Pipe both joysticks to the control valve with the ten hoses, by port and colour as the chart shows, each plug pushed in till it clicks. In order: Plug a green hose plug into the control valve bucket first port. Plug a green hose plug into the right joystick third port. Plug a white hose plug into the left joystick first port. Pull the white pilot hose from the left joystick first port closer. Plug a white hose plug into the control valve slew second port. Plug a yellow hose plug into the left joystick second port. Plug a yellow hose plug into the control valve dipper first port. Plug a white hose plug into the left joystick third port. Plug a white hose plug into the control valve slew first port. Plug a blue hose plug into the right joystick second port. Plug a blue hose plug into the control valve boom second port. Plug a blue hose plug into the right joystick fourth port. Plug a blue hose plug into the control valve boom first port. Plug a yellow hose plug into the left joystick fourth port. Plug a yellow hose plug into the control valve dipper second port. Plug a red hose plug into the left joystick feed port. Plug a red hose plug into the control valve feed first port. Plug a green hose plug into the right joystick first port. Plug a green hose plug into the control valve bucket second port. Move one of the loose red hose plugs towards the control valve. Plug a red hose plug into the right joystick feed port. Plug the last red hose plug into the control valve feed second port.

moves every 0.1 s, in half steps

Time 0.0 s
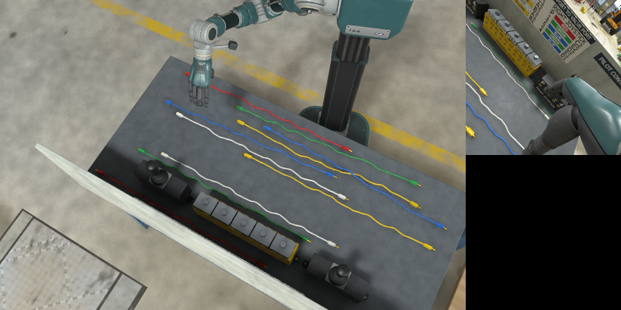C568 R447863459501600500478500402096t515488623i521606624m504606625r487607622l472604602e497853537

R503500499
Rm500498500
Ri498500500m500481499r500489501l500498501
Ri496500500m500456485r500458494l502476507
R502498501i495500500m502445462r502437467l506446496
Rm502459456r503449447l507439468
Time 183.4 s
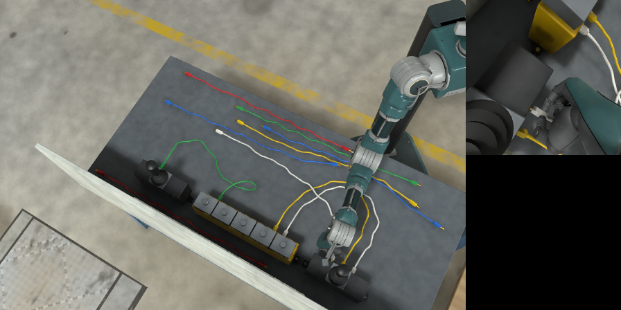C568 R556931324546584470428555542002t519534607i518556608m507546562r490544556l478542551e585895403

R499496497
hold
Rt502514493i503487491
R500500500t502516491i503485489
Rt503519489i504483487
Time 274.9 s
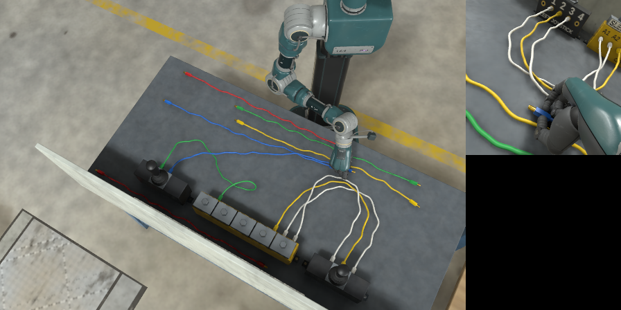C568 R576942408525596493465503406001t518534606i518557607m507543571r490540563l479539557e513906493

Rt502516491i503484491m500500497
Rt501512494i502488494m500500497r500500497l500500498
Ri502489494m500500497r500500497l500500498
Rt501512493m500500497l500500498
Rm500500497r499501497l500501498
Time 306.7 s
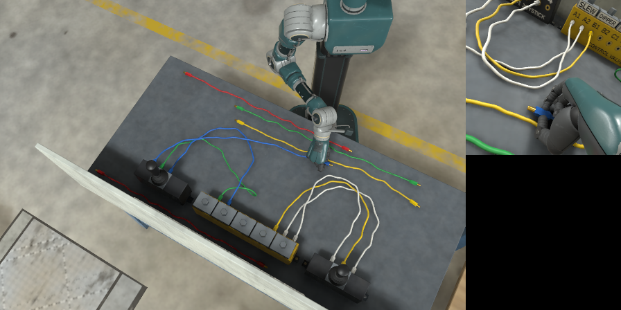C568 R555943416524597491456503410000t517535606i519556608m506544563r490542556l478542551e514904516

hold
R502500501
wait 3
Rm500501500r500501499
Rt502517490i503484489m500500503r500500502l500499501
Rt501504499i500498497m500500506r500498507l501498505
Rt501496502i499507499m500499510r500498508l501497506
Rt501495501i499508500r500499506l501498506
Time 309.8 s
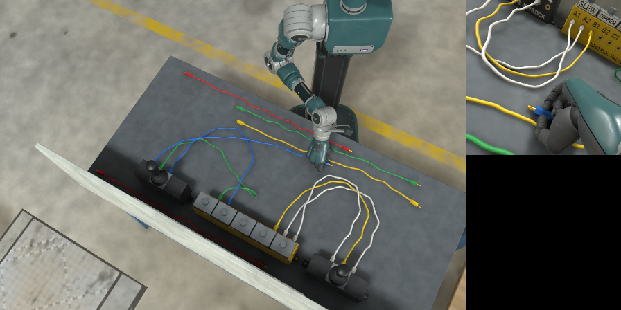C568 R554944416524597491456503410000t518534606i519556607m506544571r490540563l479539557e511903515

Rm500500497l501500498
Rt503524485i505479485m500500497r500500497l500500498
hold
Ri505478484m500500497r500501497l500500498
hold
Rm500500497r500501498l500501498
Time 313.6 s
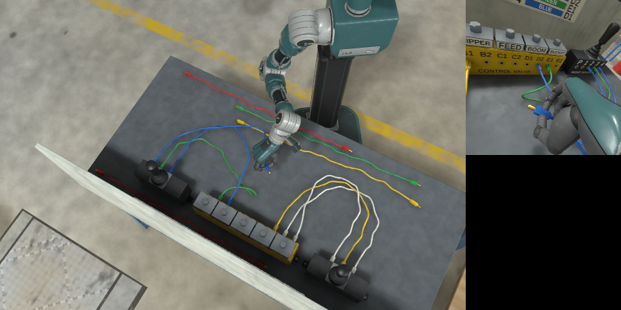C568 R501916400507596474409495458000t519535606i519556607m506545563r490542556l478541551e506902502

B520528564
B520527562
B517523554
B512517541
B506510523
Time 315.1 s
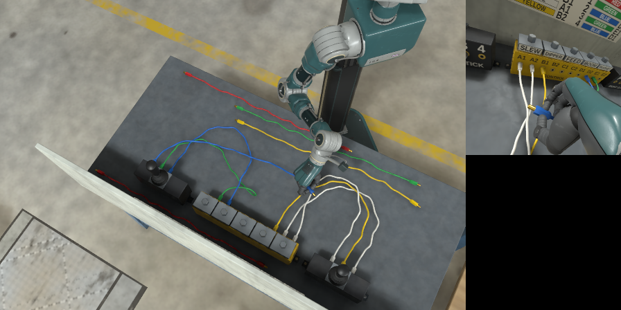C568 R534917380510596475417494445000t519535606i519556607m506545563r490542556l478541551e523902479

R453506508496530505500
R440508509496536505500
R431508510497538507500e507502499
R424506509497538507500e500500494
R422504510499538508500e500502489
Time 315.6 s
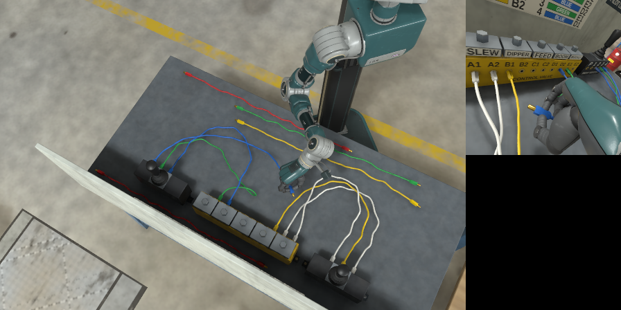C568 R518919381497596472405489471000t519535606i519556607m506545563r490542556l478541551e526903480

R422504510499538508500e502502486
R424506511499538508500e501502481
R424506511500538506500e501502477
R423508509500538506500e499500471
R423510509501540509500e496498468
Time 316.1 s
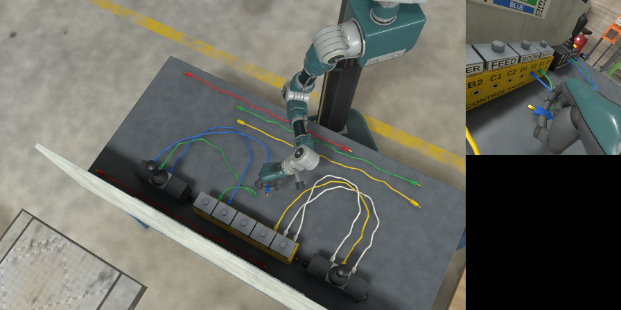C568 R494921384481595476402483509000t519535606i519556607m506545563r490542556l478541551e527903474

R425514508501538509500
R429520505501538507500
R441530497501538507500
R456534490501538507500
R474530489502532505500
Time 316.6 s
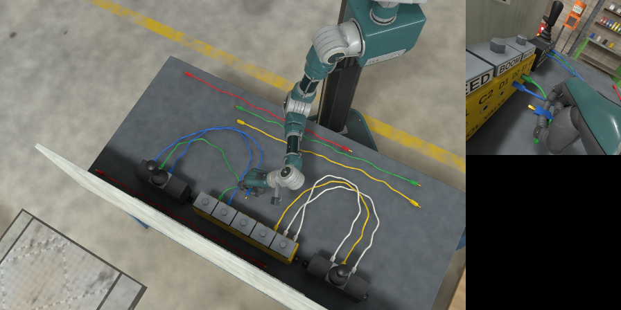C568 R478929383468594486412476542000t519535606i519556607m506545563r490542556l478541551e528903462

R487522490502526505500
R495512496
R500502500501506503500
R503498503500502500500
hold
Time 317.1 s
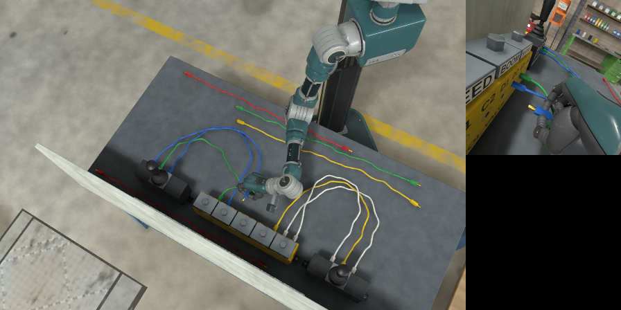C568 R477931382465593490417474549000t519535606i519556607m506545563r490542556l478541551e530902456

R500500500
R492500488502498496500
R482502475502496494500
R479504467502496496500
R479506467
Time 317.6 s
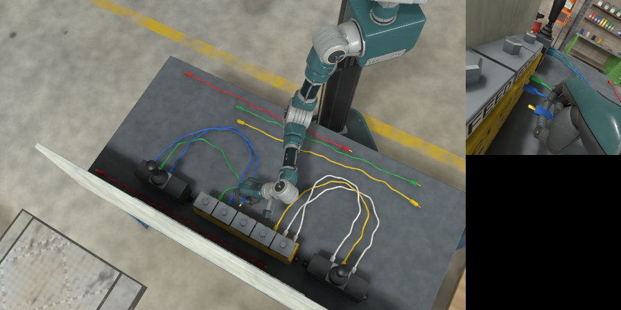C568 R473932376468594491415476547000t519535606i519556607m506545563r490542556l478541551e528901451

R485502474
R489498480e486488477
R491496485
R492498488
R495498491
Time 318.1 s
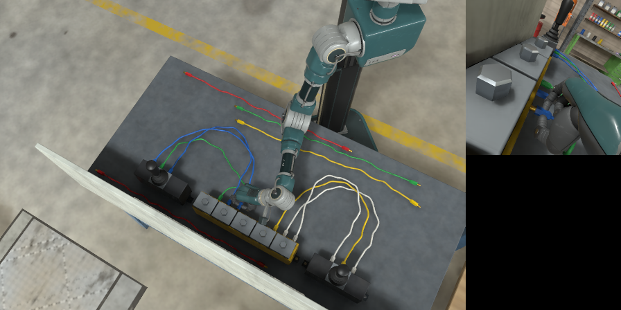C568 R470933371468594491415476547000t518535606i519556607m506545563r490542556l478541551e526898445

R495498491
hold
hold
hold
hold
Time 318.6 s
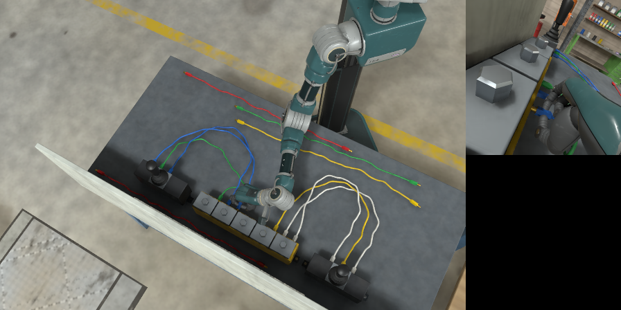C568 R470933371468594491415476547000t517536605i519556607m506545563r490542556l478541551e526898445

hold
R503496499
R507496505
R511498511
R512498518
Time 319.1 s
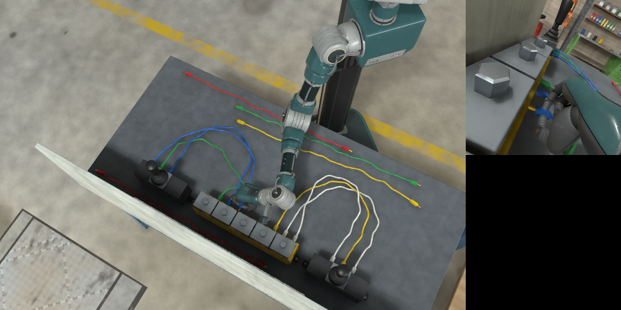C568 R471933372468594491415476547000t518535606i519556607m506545563r490542556l478541551e526899446

hold
hold
hold
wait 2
R503498503
hold
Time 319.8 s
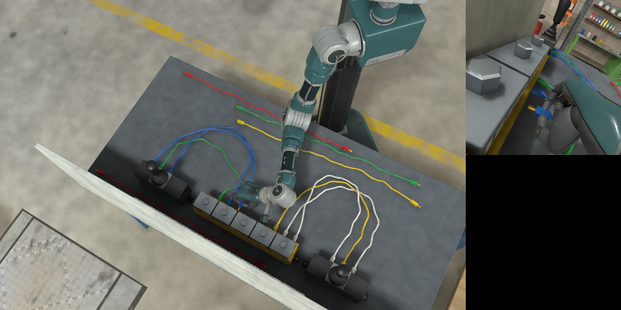C568 R471933373468594491415476547000t518535606i519556607m506545563r490542556l478541551e527899448

hold
hold
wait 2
R496498498499506502500
R491498496498510504500
R490498492499508502500
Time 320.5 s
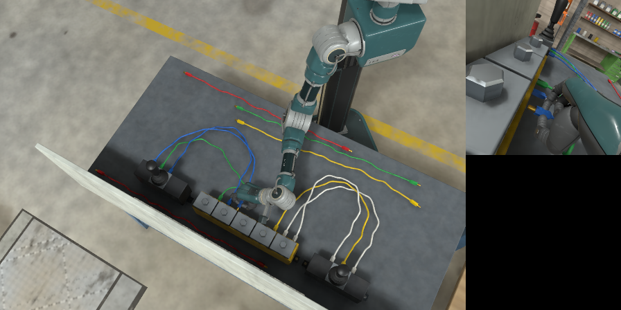C568 R470933373466594492418475551000t518535606i519556607m506545563r490542556l478541551e527899446

R493498491
R495498491
R496498494497500501500
R498496495
R499496497
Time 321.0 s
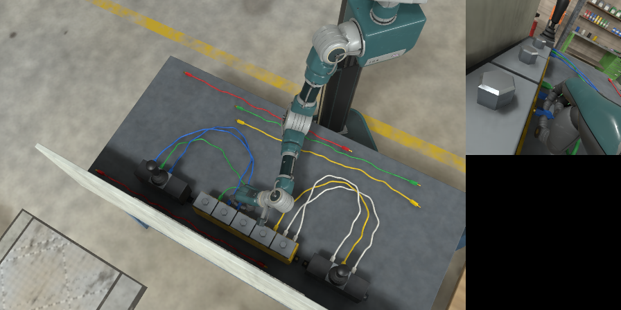C568 R469933371466594492418475552000t517535606i519556607m506545563r490542556l478541551e527898443

R499496497500500500500
hold
hold
R498496495500506500500
R496496490500512500500
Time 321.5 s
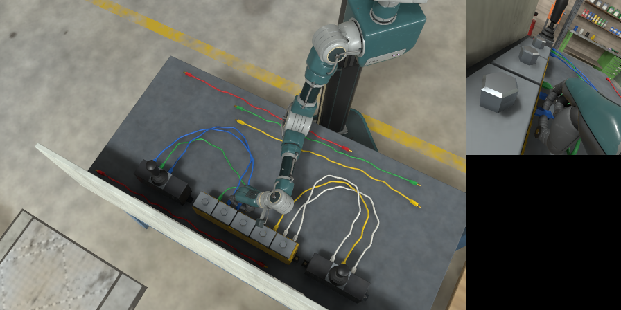C568 R469933371466594493420475554000t517535606i519556607m506545563r490542556l478541551e527897442

R493496486499514502500
R493496486499514502500
R493494486498514499500
R494494484498512499500
R495494485503510499500
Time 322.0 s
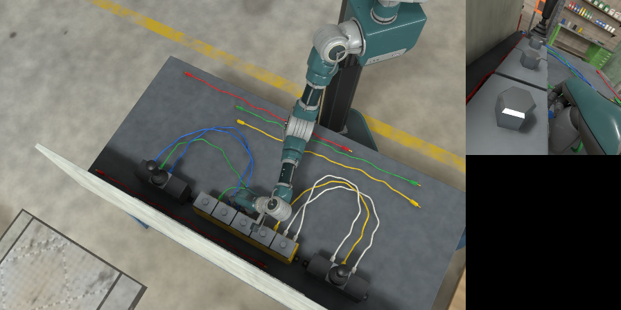C568 R468933369466594497427475564000t514536605i519556607m506545563r490542556l478541551e528894434

R495494487503506497500
hold
R496496490500500500500
hold
hold
R496494490502500501500
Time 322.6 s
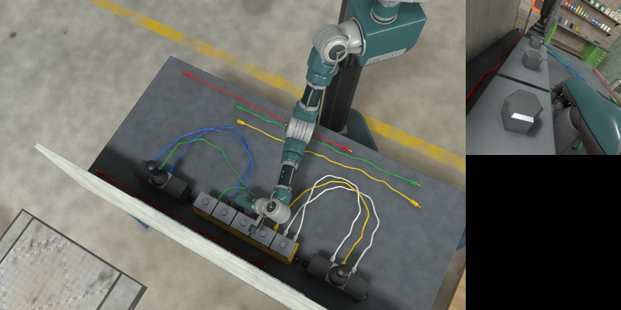C568 R468933369467594500428475565000t513536605i519556607m506545563r490542556l478541551e528893432

hold
R497494488501500498500
R497494488501500498500
hold
hold
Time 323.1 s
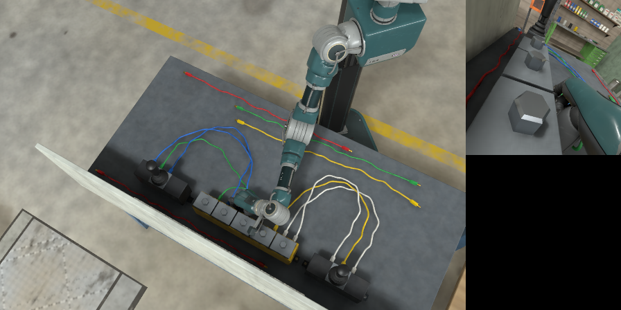C568 R468933368468595501429475565000t514536605i519556608m506545563r490542556l478541551e527892430

hold
R501494498497488501500t505518489i504482488r500501499l500501500
R503496503497478503500t502506497i501493497r500501500l500501500
R503498508496474505500t500499500i500499500r500499500l500499500
R504500510497476503500i500501500r500499500l500499500
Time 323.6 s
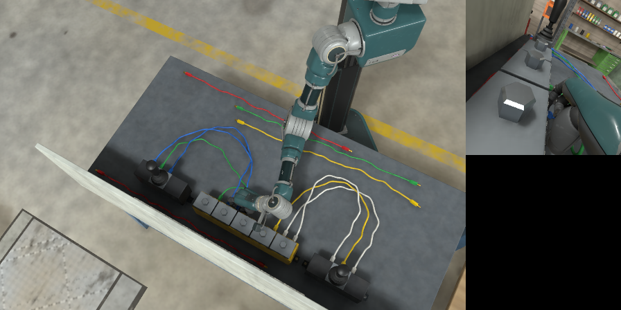C568 R468932368466594494421475555002t514535606i518558609m506545563r490542556l478541551e527895437

R504500510497484501500t499498499i500501499
R504500510t499498500i500501499
R507500509t500495500i500506499m500500502r500500502l501500501
R508498508t501491501i499509499m500499506r500499504l501498503
R509488510t503494501i499507500r500501505l501499505
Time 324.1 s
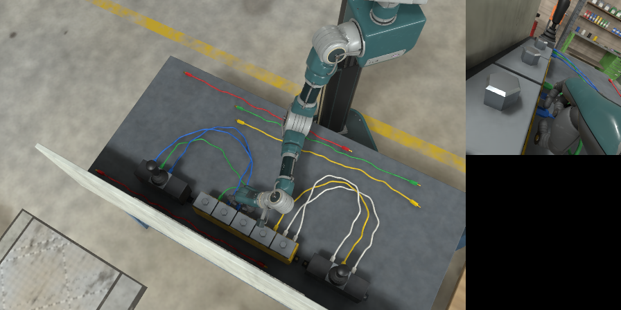C568 R469932370466594492418475552013t514527606i518566607m506544567r490541559l478540553e527897442

R512476512t503498500m500500506r500499506
R523464516i500500501m500500506l500500502
R540458519t501501500i500499500r500498503l500500502
R566458519500494500500m500500503r500500502e541518517
R586464517499486497500r500500502e562524522
